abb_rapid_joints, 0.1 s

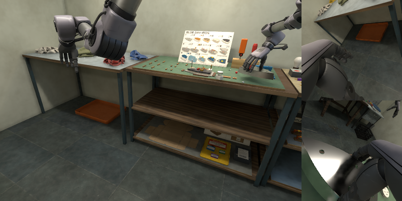R joints 3 57 56 96 -91 -121, 299 -605 864, 7 3 -100, 7 100 3, 93, tips 15 -6 125, 25 101 125, 5 103 125, -16 103 122, -38 94 107. L joints 21 21 80 23 -65 -4, 592 425 925, 0 0 -100, -100 0 0, 96, tips 15 12 123, 26 -105 124, 5 -106 125, -16 -106 122, -40 -102 103. Torso joints 551. Base. Camera -322 475 1141, 80 -42 -43, -46 -89 1
T_ROB_R: MoveAbsJ [3.4,56.7,55.8,96.0,-90.6,-121.3], vmax, fine, tool0;
T_ROB_R: g_MoveTo 93.1;
T_ROB_R: Set_thumb [15.4,-6.0,124.8];
T_ROB_R: Set_index [25.5,101.1,125.2];
T_ROB_R: Set_middle [5.0,103.0,125.5];
T_ROB_R: Set_ring [-15.8,103.3,122.0];
T_ROB_R: Set_little [-37.9,93.6,107.0];
T_ROB_L: MoveAbsJ [21.2,21.2,80.2,22.5,-65.1,-3.9], vmax, fine, tool0;
T_ROB_L: g_MoveTo 96.0;
T_ROB_L: Set_thumb [15.0,12.0,123.1];
T_ROB_L: Set_index [25.9,-105.4,124.4];
T_ROB_L: Set_middle [5.0,-106.2,125.3];
T_ROB_L: Set_ring [-16.1,-106.3,121.7];
T_ROB_L: Set_little [-39.7,-102.0,103.2];
Set_torso [551.1];
Set_base [0.0,0.0,0.0];

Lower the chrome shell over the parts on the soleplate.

T_ROB_R: MoveAbsJ [3.0,57.2,56.4,96.6,-90.5,-120.9], vmax, fine, tool0;
T_ROB_R: g_MoveTo 78.5;
T_ROB_R: Set_thumb [18.9,51.1,120.8];
T_ROB_R: Set_index [24.5,70.4,127.3];
T_ROB_R: Set_middle [4.0,80.1,125.4];
T_ROB_R: Set_ring [-17.8,90.3,124.0];
T_ROB_R: Set_little [-38.0,93.6,107.0];
